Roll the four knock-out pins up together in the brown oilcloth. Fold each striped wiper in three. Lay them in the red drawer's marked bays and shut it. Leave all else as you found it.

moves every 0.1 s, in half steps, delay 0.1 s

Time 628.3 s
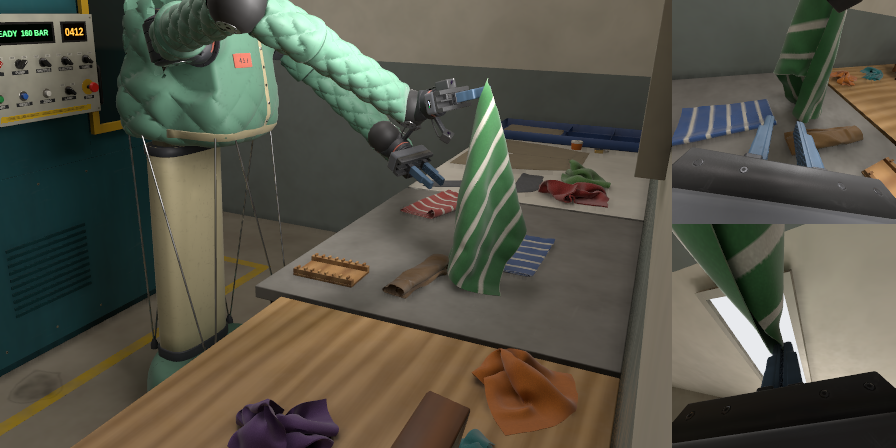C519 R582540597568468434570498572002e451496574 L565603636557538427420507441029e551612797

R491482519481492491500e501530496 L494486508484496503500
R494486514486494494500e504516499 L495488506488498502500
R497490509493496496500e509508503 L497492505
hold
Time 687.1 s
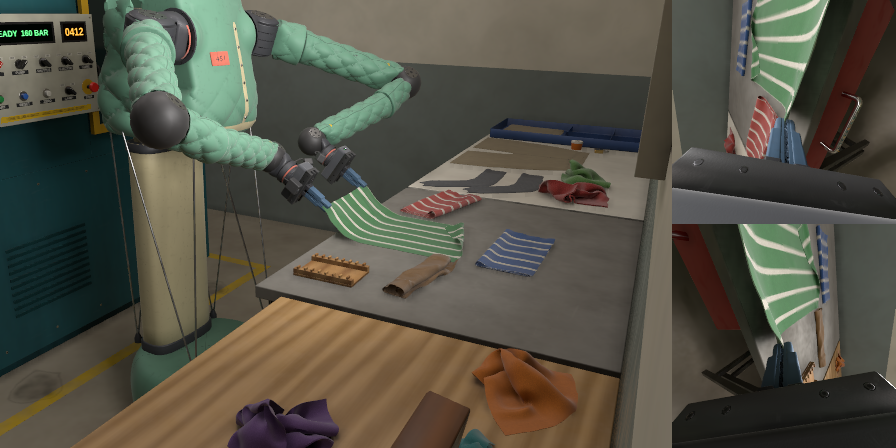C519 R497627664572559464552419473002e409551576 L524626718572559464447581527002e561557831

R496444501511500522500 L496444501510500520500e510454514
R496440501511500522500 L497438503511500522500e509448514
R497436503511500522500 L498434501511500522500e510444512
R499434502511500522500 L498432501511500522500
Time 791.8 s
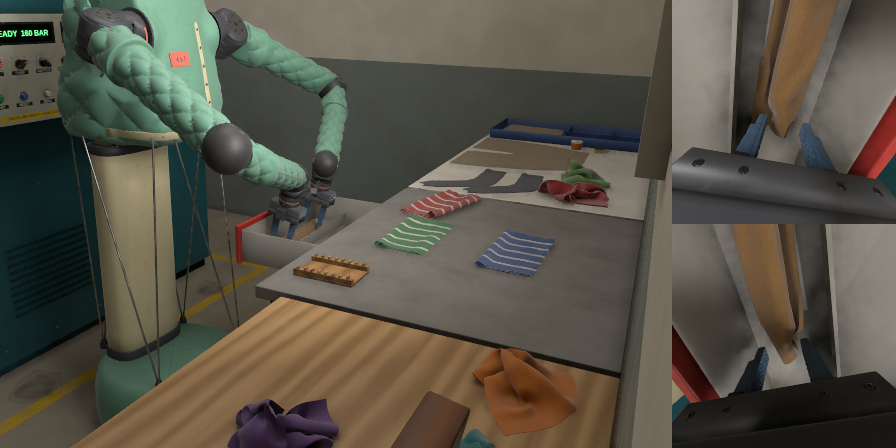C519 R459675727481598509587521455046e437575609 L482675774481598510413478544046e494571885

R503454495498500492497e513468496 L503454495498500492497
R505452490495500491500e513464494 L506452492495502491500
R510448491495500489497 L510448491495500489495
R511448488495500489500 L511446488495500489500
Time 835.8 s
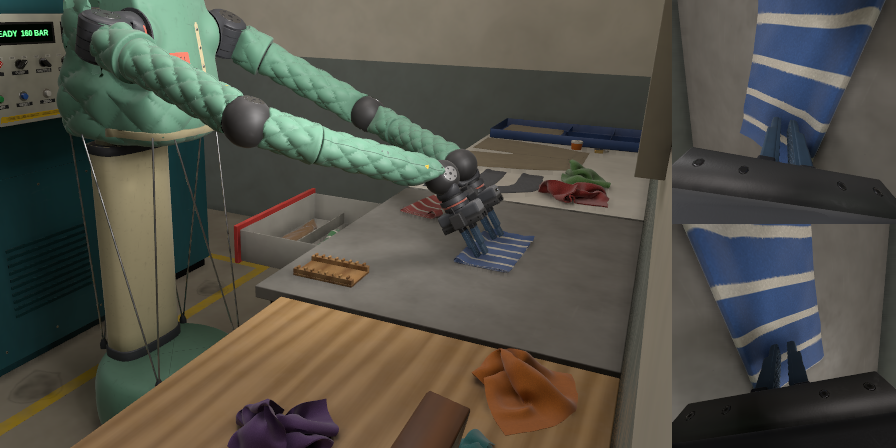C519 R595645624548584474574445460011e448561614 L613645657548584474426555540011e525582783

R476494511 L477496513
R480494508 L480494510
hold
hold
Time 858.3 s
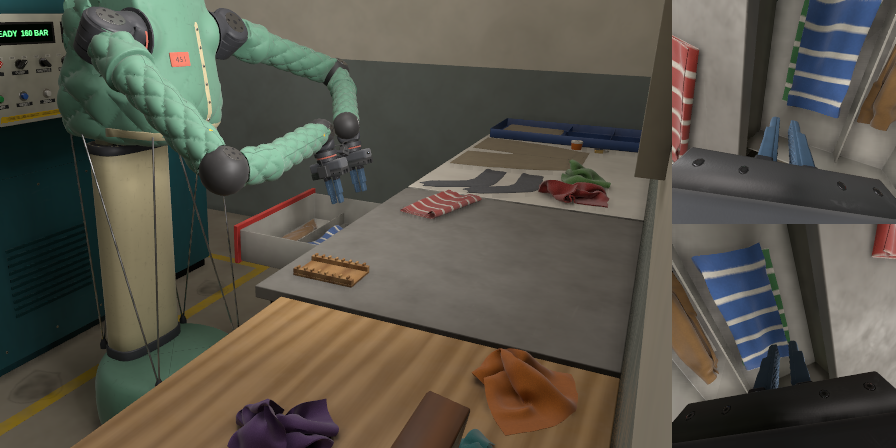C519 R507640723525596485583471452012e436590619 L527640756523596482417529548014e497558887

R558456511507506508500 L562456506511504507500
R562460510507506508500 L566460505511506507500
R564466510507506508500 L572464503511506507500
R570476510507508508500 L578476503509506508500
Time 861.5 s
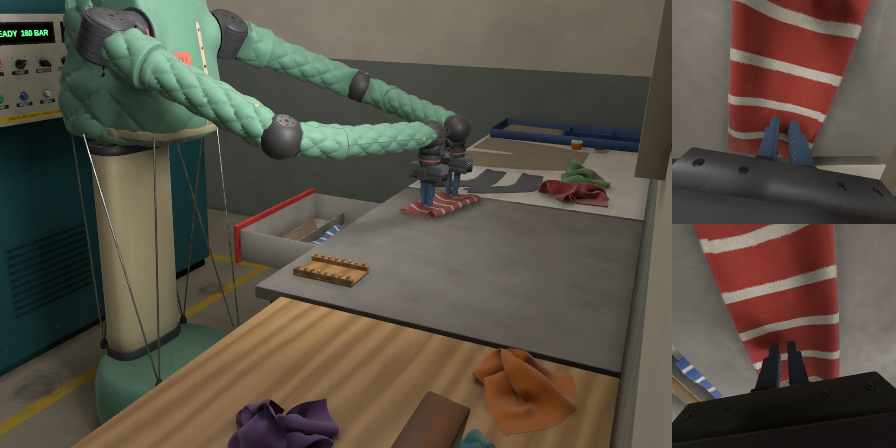C519 R573645724500600500576500435011e462579660 L597645752500600500424500565014e520567851

R496510499 L496508501
R498506499 L496506501
R498502501
L498500499500500500497
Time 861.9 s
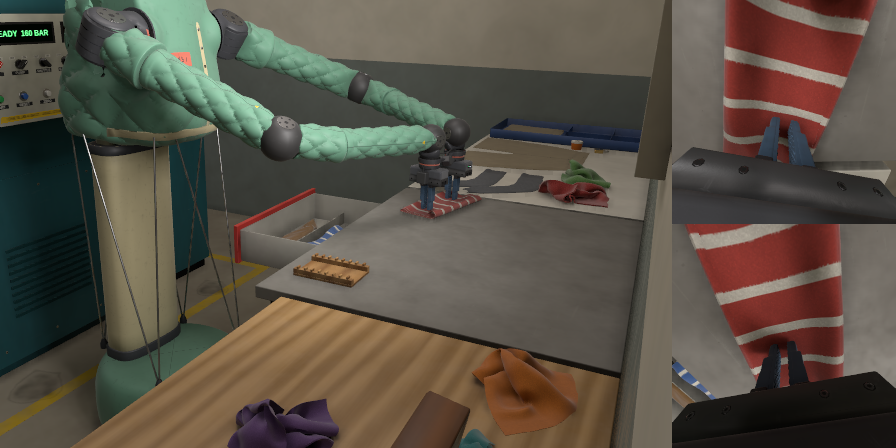C519 R573647724500600500576500435011e462580661 L597647752500600500424500565014e519568851

L498498499500500500508
L498496499
L498496499499500498490
hold
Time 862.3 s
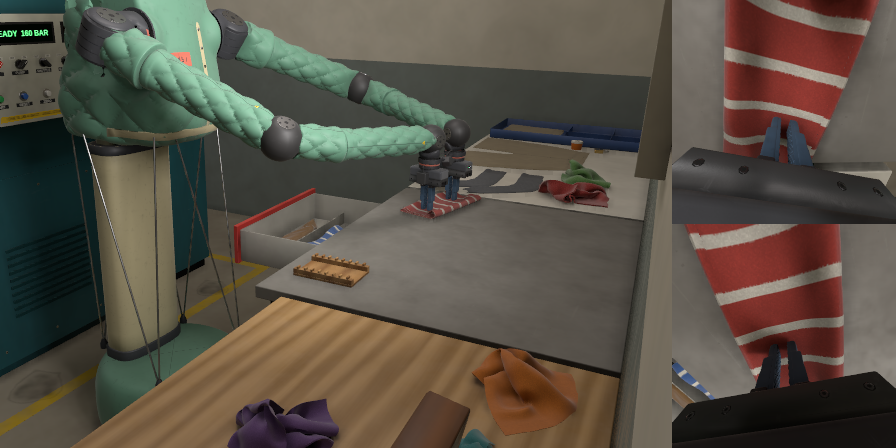C519 R573647724500600500576499435011e462580661 L597647752500600500424500565004e519568851

L498496501500500500509
hold
hold
hold
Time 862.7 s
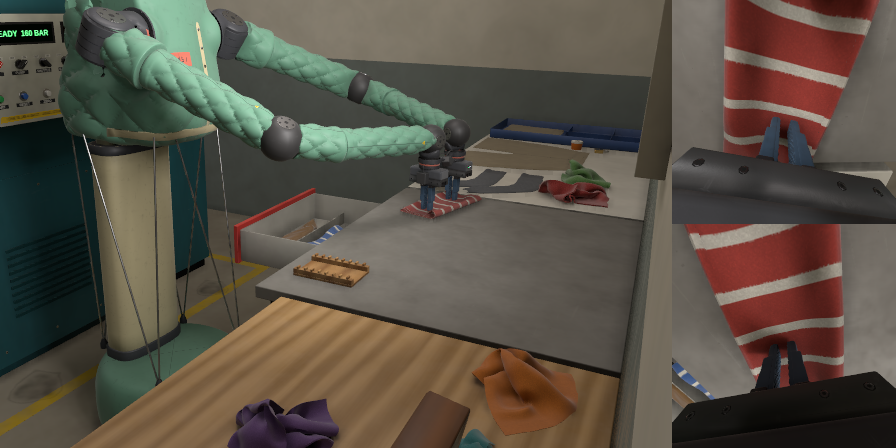C519 R573647724500600500576499435011e462580661 L597647752500600500424500565013e519568851

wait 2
R496498499
L496498499
hold
R498500501
R496500499
R491498499 L491496499500498500500
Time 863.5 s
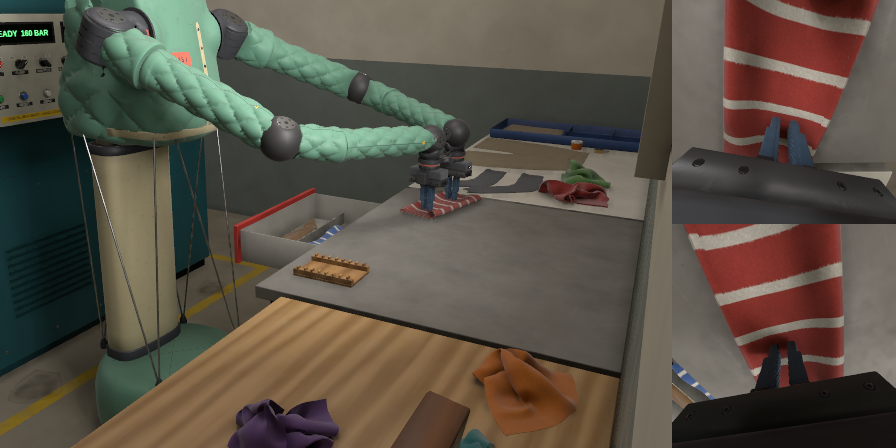C519 R573647724501600500576499435011e462580661 L596647752500600500424500565013e519568851

R484498495500498500500 L482498497
R477498493 L474498496500496500500
R469498489500496500500 L467496494500496500500
R467498489501496502500 L464496492500496500500
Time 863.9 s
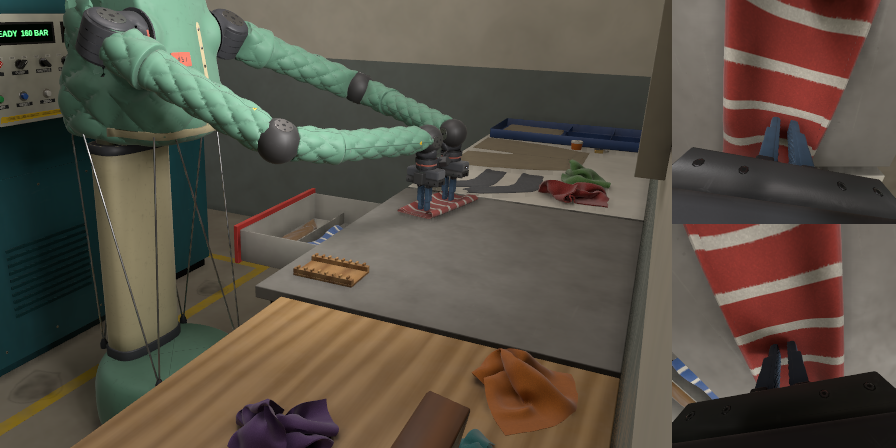C519 R570647723501600500577499436011e461581658 L593647752500600500423500563013e519568852

R467498489501494502500 L462496493500496500500
R469498489 L465498494500494500500
R467498489500496500500 L465498494
R467500489500496500500 L464498492500496500500
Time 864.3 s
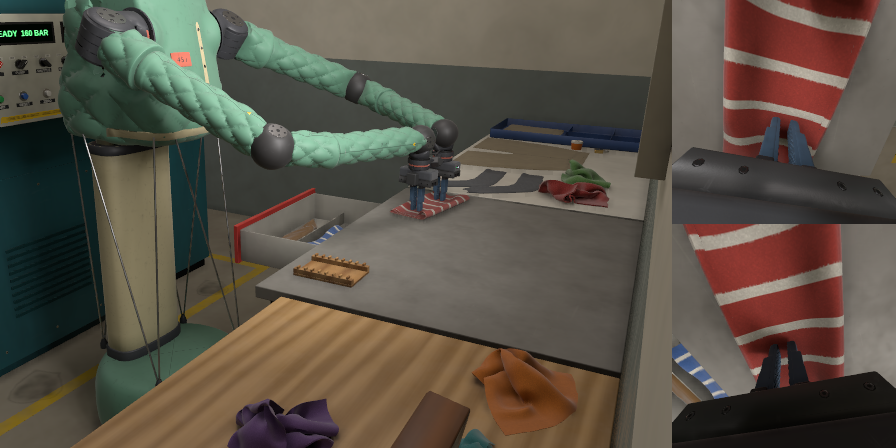C519 R564647721500600500579500439011e458583652 L586647751500600500420500561013e517569855

R467498489500494500500 L462498493500496500500
R468498491500494500500 L463496495500494500500
R467500489 L465498494500494500500
R468498491500496500500 L465498494500496500500
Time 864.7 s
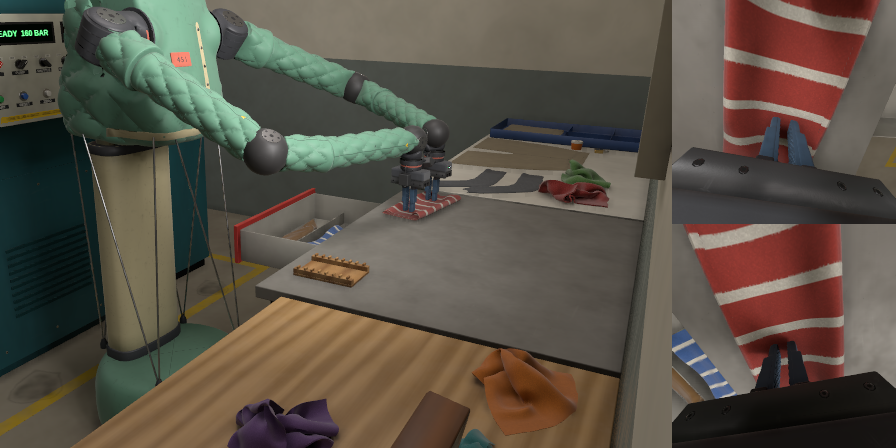C519 R558647719501600500581499442011e454586646 L579647750500600500418500558013e516569857

R468498491500494500500 L465498494500496500500
R468500491 L462498493500496500500
R468498491501496502500 L464498492500494500500
R469498489501496502500 L464498492
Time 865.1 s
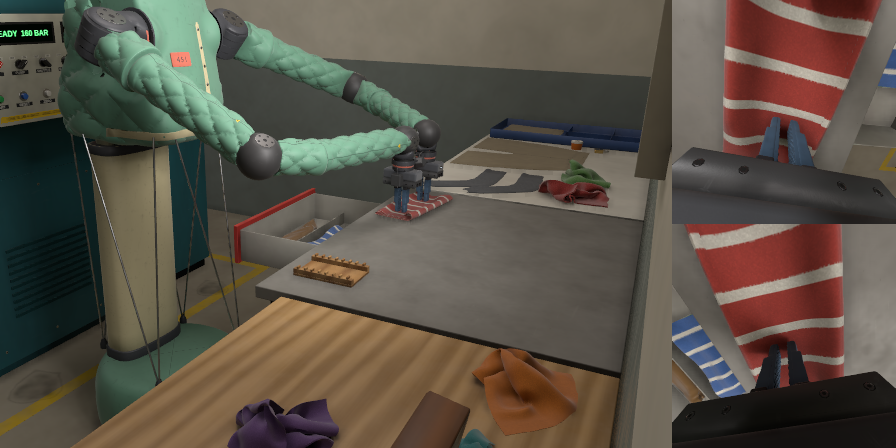C519 R551647717501600500583499445011e450588640 L571647748501600500416501555013e514569859

R470500490500494500500 L465498494501496502500
R468500491500494500500 L465498494501496502500
R467498489 L465498494500494500500
R468498491500496500500 L464498492
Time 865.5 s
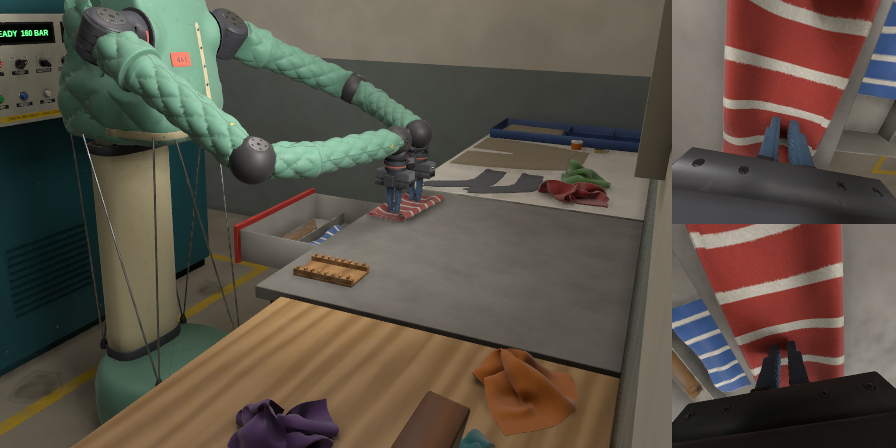C519 R545647715500600500585500447011e447589635 L564647747500600500415500552013e513570861

R468500491500494500500 L462498493500496500500
R470498490 L465498494500496500500
R470498490501496502500 L465498494500494500500
R470498490500496500500 L465496494500494500500
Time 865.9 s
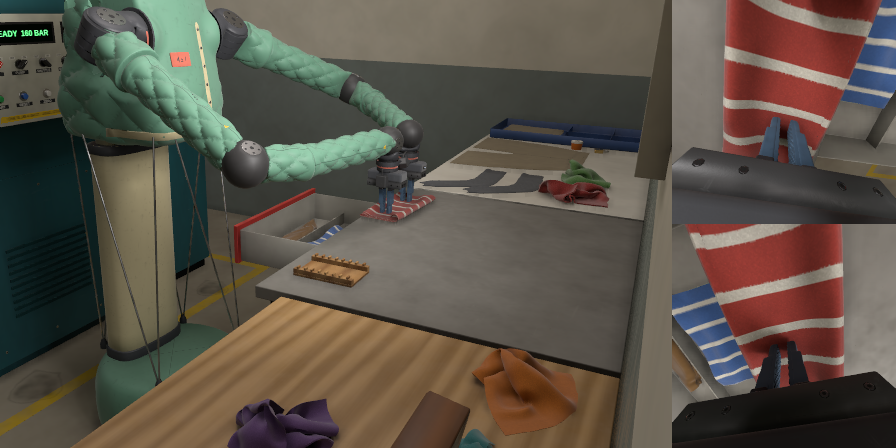C519 R539647714500600500587500450011e443591630 L557647746500600500413500549013e512571862

R469498489500496500500 L464498492
R468498491500494500500 L464498492500496500500
R470498490 L467498494500496500500
R477498493500496500500 L474498496500496500500
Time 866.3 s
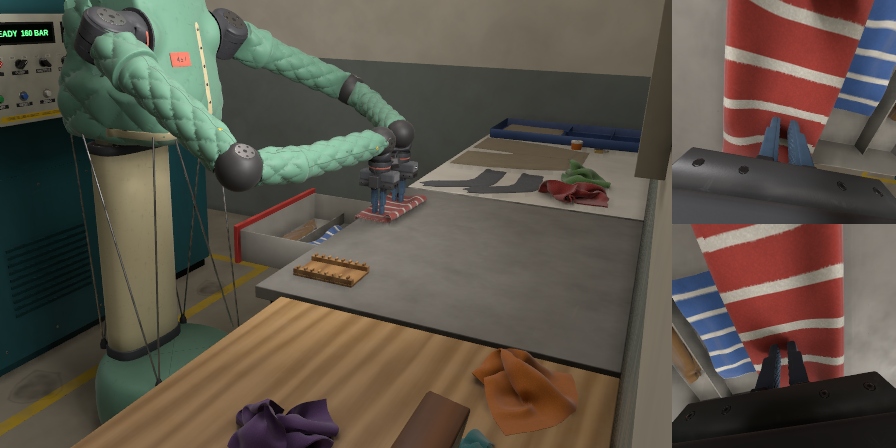C519 R533647712501600500589499454011e440592626 L551647744501600500411501547013e511571863

R484498495 L480498496
hold
hold
hold
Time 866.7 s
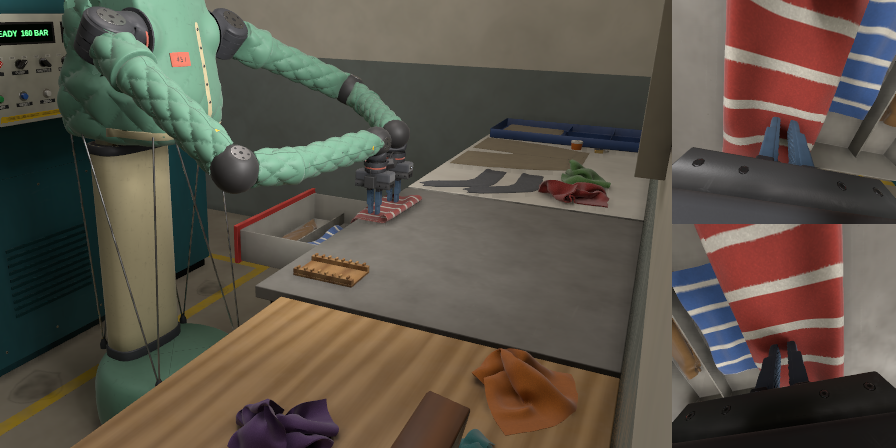C519 R531647711501600500589499454011e438592625 L548647744501600500411500546013e511572863

hold
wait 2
R496492499 L498490499
R496484499501500502503 L496482499501498502500
R494474502 L494474502
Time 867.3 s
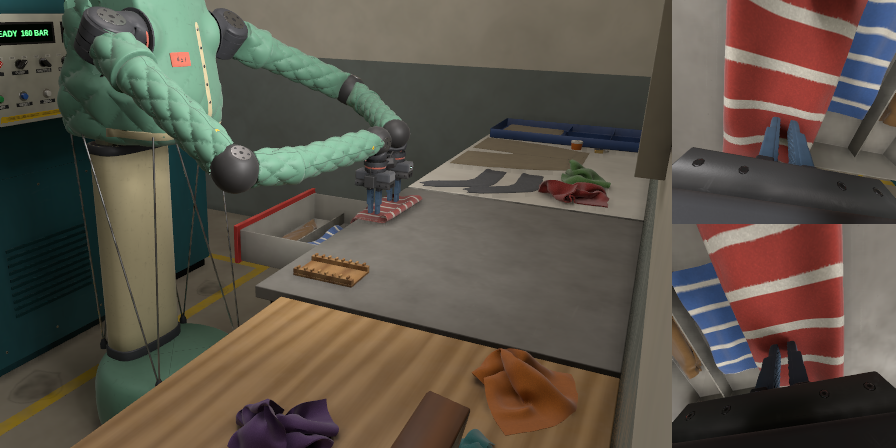C519 R531646711500600500589500454011e439592624 L548646744500600500411500545013e511571863

R492468502499498498505 L492468502499500498504
R489472504494498487500 L489472505494500487500
R487478504489500478503 L488478508489500478507
R483482507485500471500 L485484511485502471500
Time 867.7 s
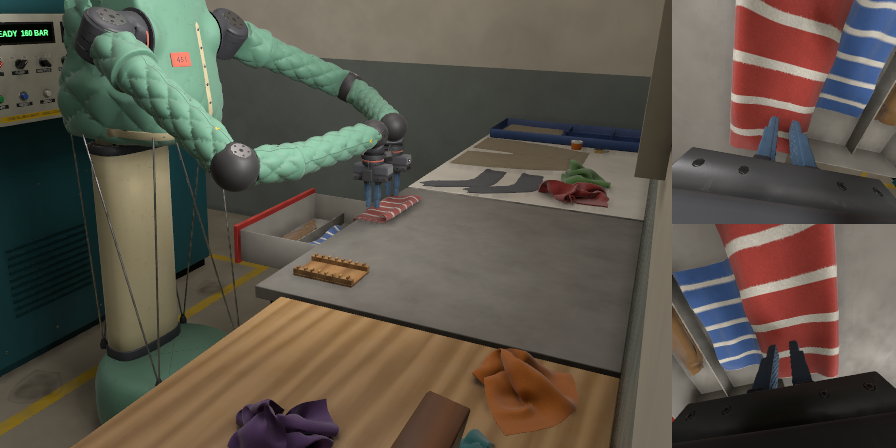C519 R529641712507600496589492455019e438590622 L547641745507600496411508545020e509569868

R484484509484500469503 L484484509484504469503
R484486509484500467500 L482486510484504469500
R483486507486498469503 L482484510482502470503
R481486508486498469500 L482486510482502468500
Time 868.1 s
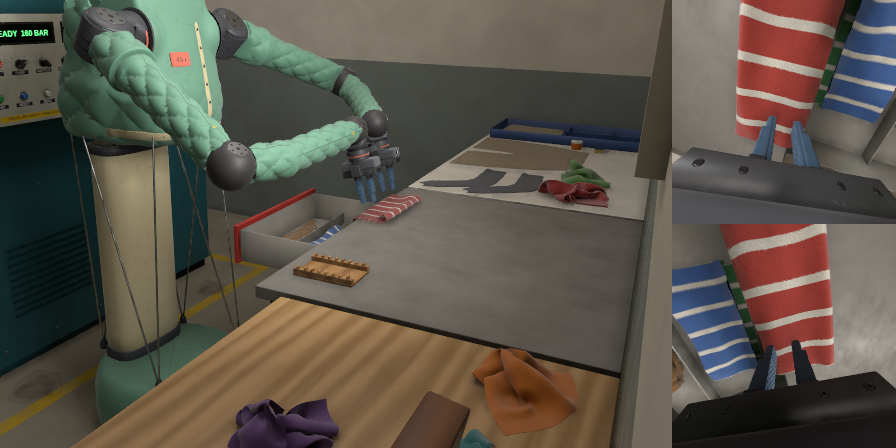C519 R526638714530594485584467458025e437589619 L544638747529595484417533544026e503565878

R481484508484500469503 L482484510484502469503
R481486508484500469500 L481486508484502469500
R481490508484500467505e504496501 L480490510484502469505
R480500508484500467500 L478498511482502468500
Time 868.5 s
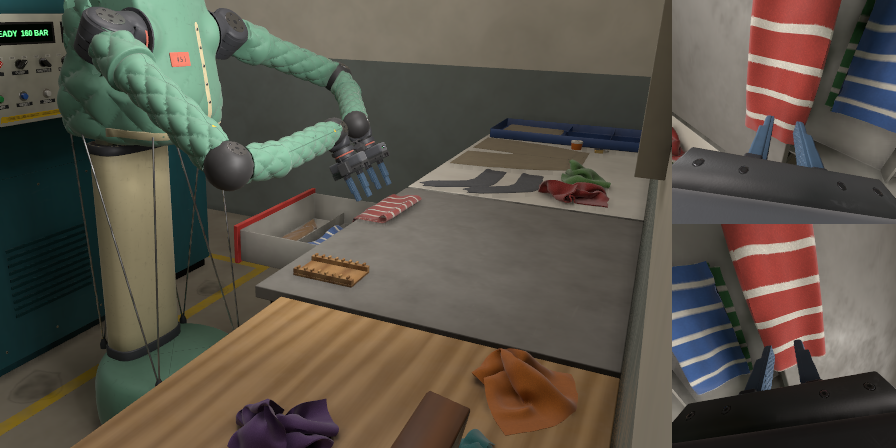C519 R523636715550583475575445463033e436589618 L540636749548584473427555540034e497562886

R476506511484500469504 L476504511482502470504
R474510512484500469500 L474512512482502470500
R474512512484500469505 L474512512482502468505
R474514512484500469500 L474514512482500468500
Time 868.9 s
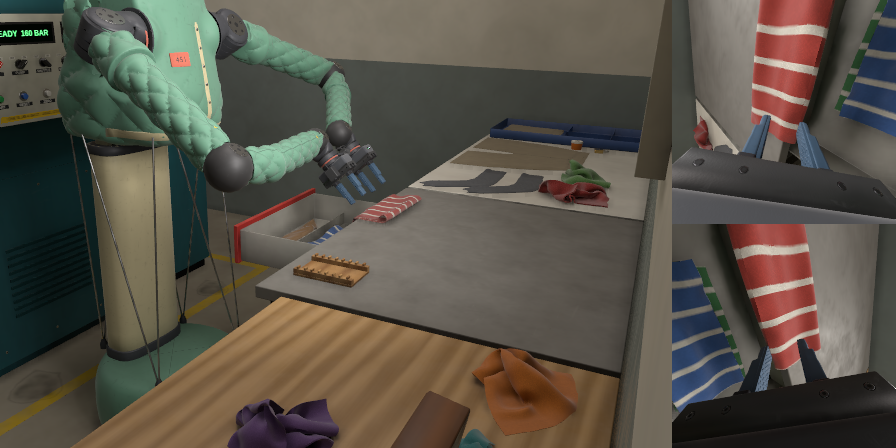C519 R519639718566567467560426470042e436591619 L536638752564567463441574533043e491563892

R475512514486500467505 L475512514484500469504
R474512512486500467500e507510523 L474512512484502469500
R476514511484500469500 L478512511482502470500
R485516507485500473500 L485516507483500472500e484528501
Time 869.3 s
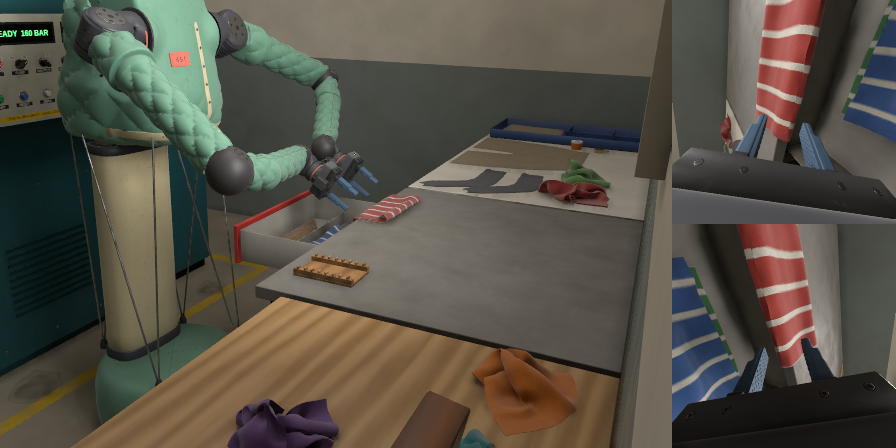C519 R514642720579546460541411480047e436593623 L531641755576547455459588523047e485567895

R492520502489500476500 L494520502486500475500
R503522495490500480500 L501520496490500480500
R505522494492500481500 L503522495491500484500
R503516497494500487500 L503516495491500486500
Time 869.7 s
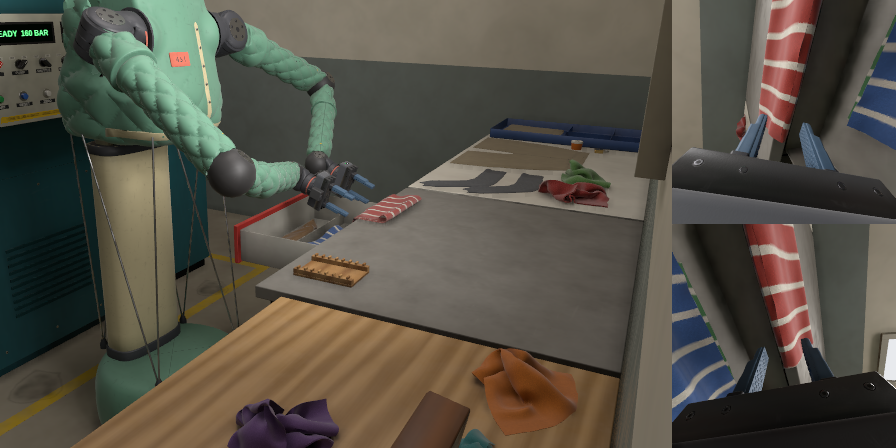C519 R514647720585531458527405487047e437596626 L531646755582531452473595515047e482574894

R501510498495500491500 L501510498495500491500
L502502499498500494500
L499498498
hold
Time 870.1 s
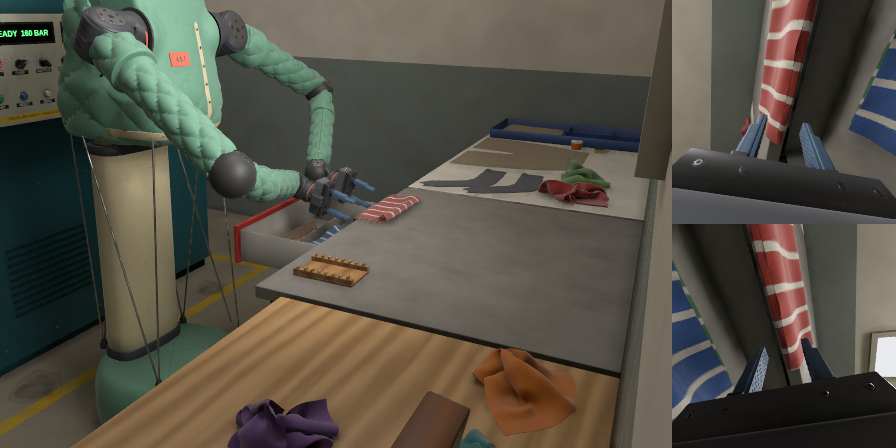C519 R515648720586526457524403489047e437597627 L532648754583526451477596513047e481576893

hold
R501500498499500498500 L501498498499500498500
R505502496498500494503 L505500494496500495503
R511502495497500490500 L509502489496500493500
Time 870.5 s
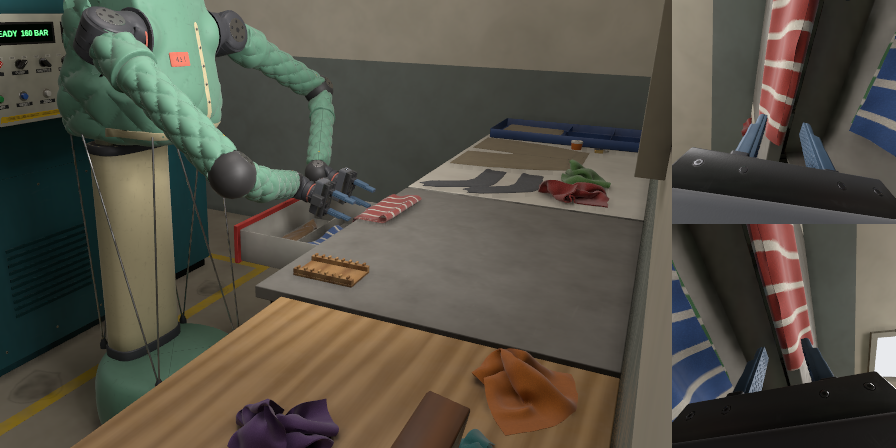C519 R515649720587525457522403489047e437597628 L532648754584525451479597512047e481577892

R515502493495500491500e512494511 L510504486495500491500
R516504491495500491500 L515504487495500489500
R516502491495500491500 L513502488495500491500
R515502489498500492500 L515500487496500493500
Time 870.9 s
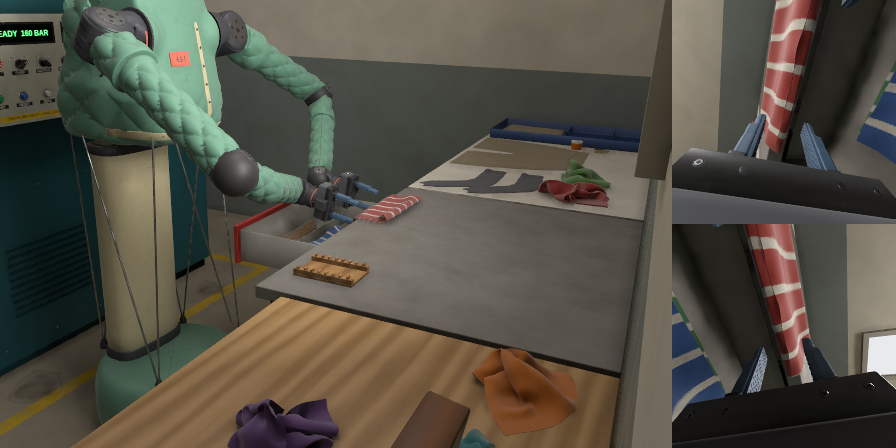C519 R519650718588518456516402492050e438596629 L536650751585517450485598508050e481582890

R517498488 L515498487
R517498488499500498500 L515498489
R517496488 L515496489
R517496488499500498500 L515496489499500498500
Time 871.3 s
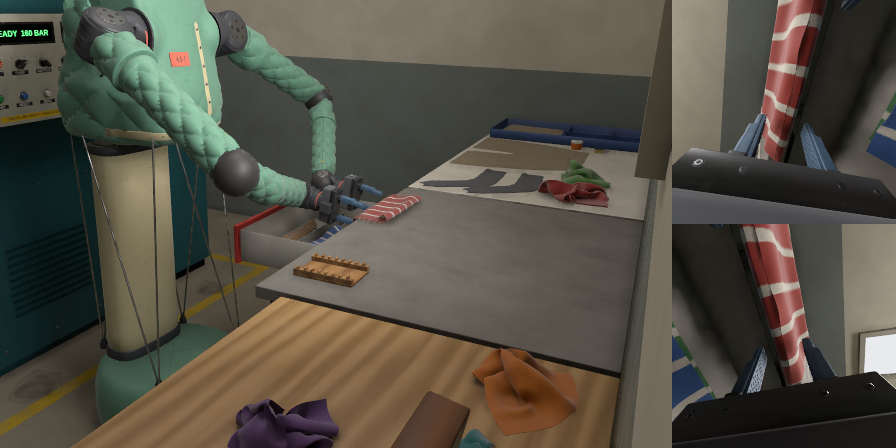C519 R523650716588515456514401493050e439595629 L539650749585515450486599507050e481584888

R515496489 L515496489
R512496492e507492504 L512496492
R506496494 L507496496
R503496497
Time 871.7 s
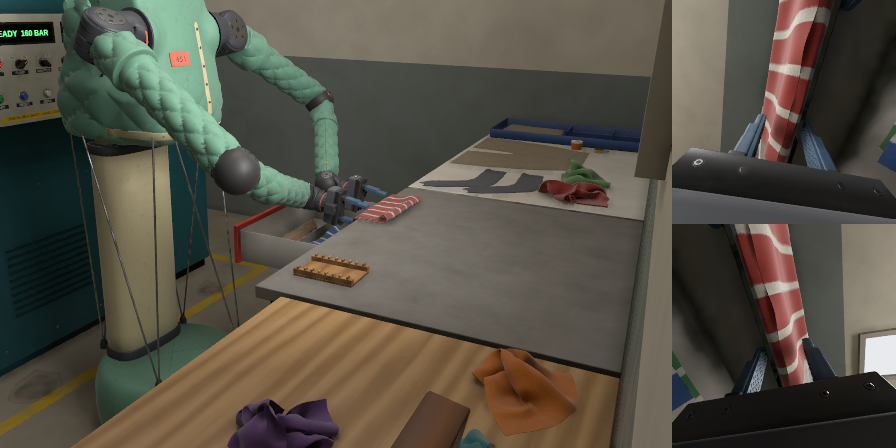C519 R526650714589515456513401493050e439594628 L542650747585515450487599507050e482586887

hold
L498496499
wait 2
R498496499 L498496499
R498494499 L498494499
R498492499 L498490501
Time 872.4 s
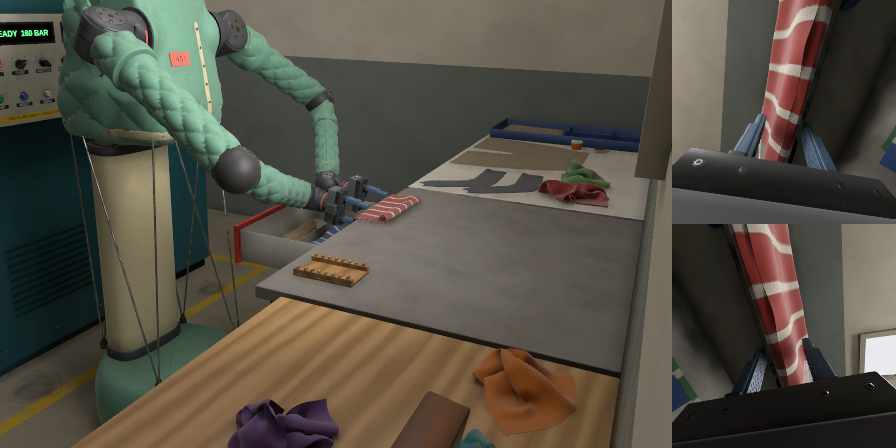C519 R526650714589515456513401493050e439594628 L542650747585515450487599507050e482586886

R498490499 L498490501
R498490499 L498490501
R498490501 L498490499
R498490501 L498488499
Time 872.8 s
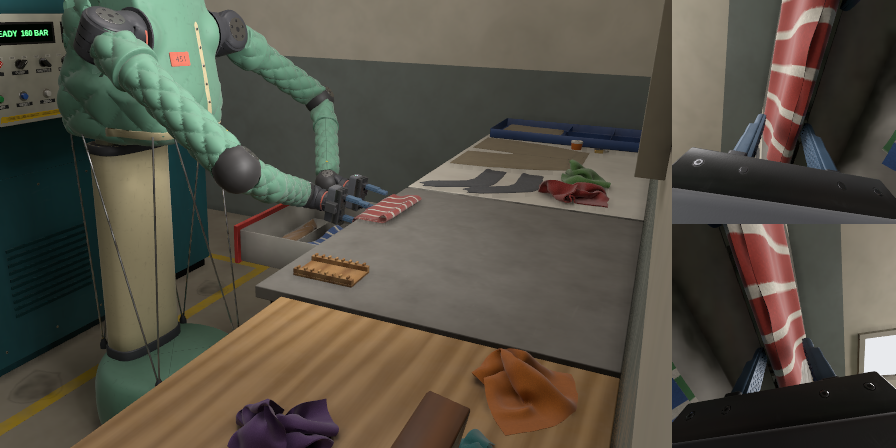C519 R526649714589515456513401493050e440593628 L542649747585515450487599507050e482585887

R496488501 L498490499
R496490499 L496490501
R494490500 L494490502
R494490502 L494490502
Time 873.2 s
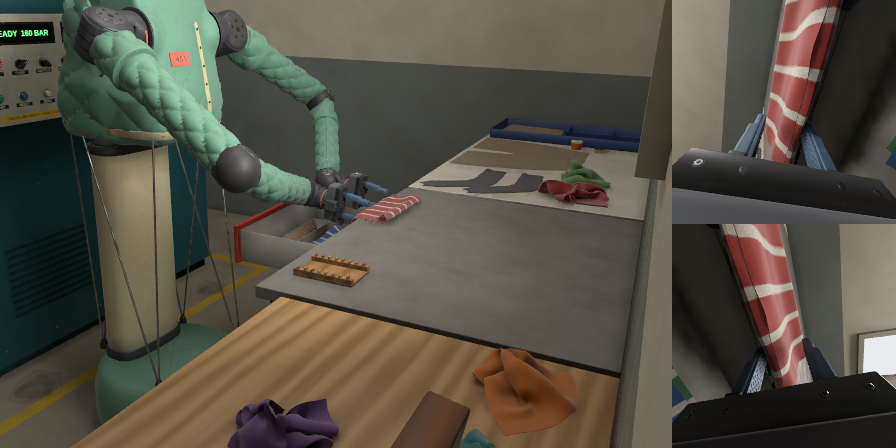C519 R526647714588515456513401493050e440593627 L542647747585515450487599507050e482584887

R494490502 L494490502
R494492502 L492492502
R494492502 L492492502
R492492502 L492492500
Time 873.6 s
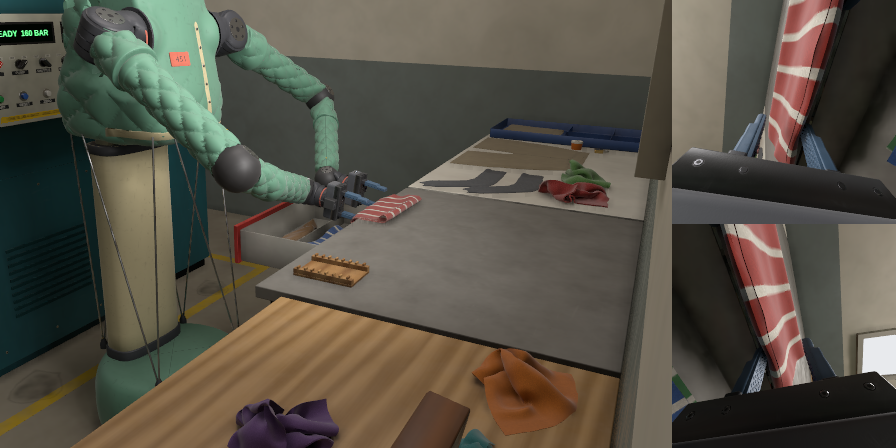C519 R525646715589515456513401493050e440593627 L541646748585515450487599507050e482583888

R492492502 L494490502
R492492502 L494492502
R494492502 L494492502
R494492502 L492492500
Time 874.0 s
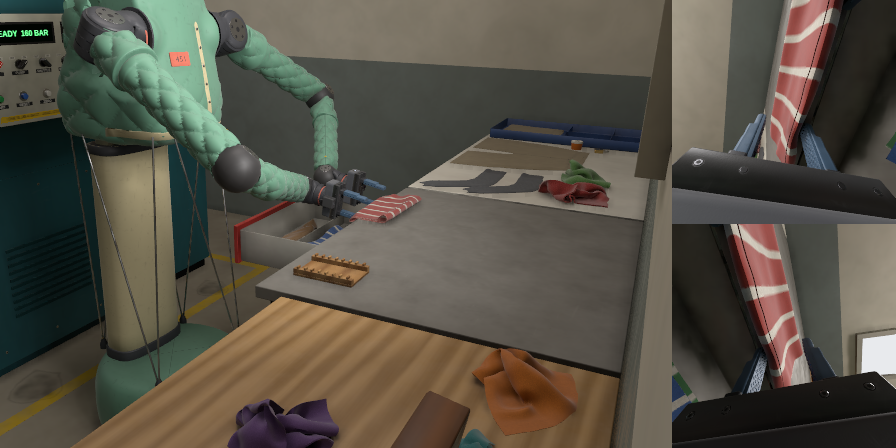C519 R524645715589515456513401493050e440593627 L541645748585515450487599507050e482582889

R494492502 L492490502
R494490502 L494490502
R494490502 L496490501
R494492500 L496492499
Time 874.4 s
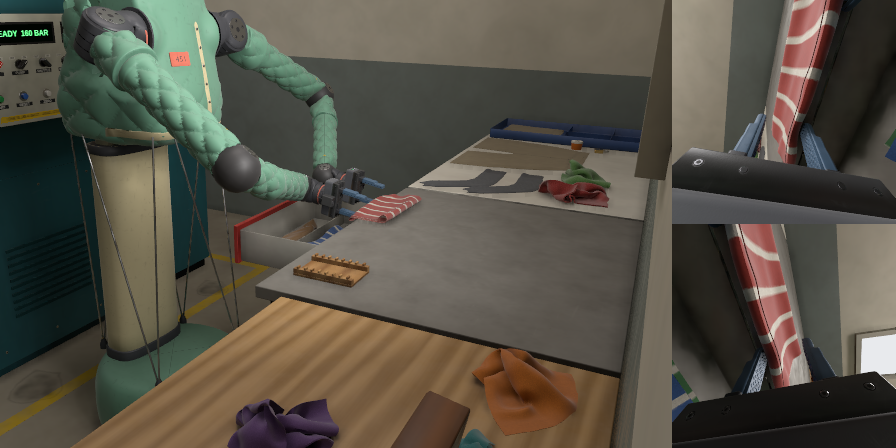C519 R524644716589515456513401493050e440592627 L540644749585515450487599507050e482581889

R496494499 L496494501
Re508496506
hold
L498496499
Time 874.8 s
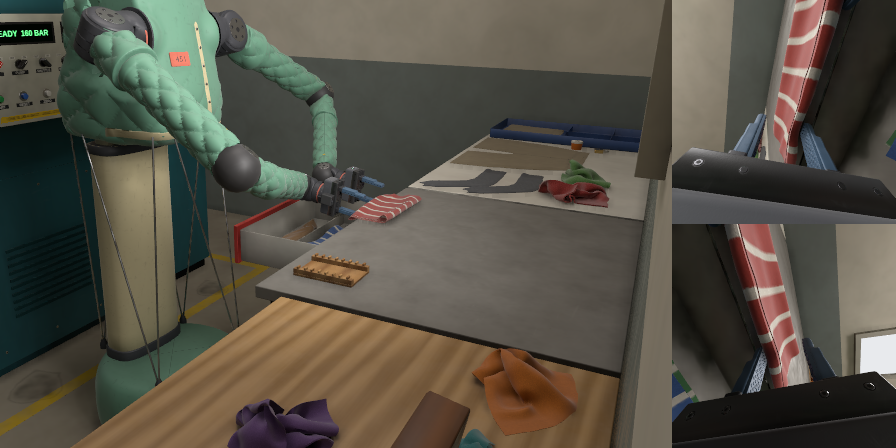C519 R523643716589515456513401493050e440592627 L539643749585515450487599507050e482581890

hold
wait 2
R499498498500500500497 L499498498
R501498498500500500494 L501498498500500500495
R503500497 L503500497
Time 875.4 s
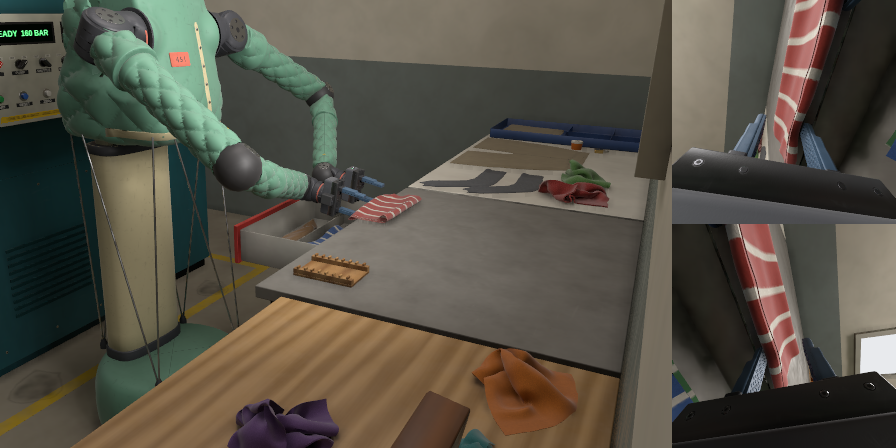C519 R523643716589515456513401493050e440592627 L539643749585515450487599507050e482581889

R503500497501500502492 L503500497501500502491
R503500497 L503500495
R503498495501500502497 L503498495502500501497
R505500494501500502500 L505500496502500501500
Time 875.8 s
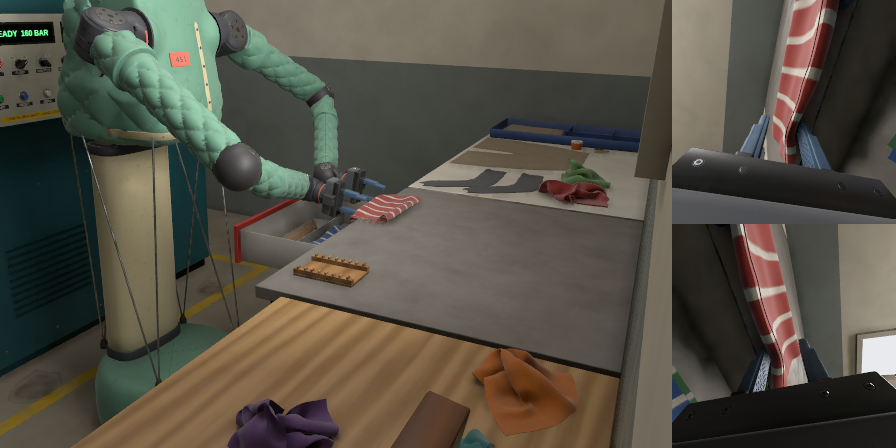C519 R525644715588516456514401493041e440592627 L541644748585516450486599507041e482582889

R505500494 L505500496
R503500497502500501500 L503500497501500502500
hold
hold
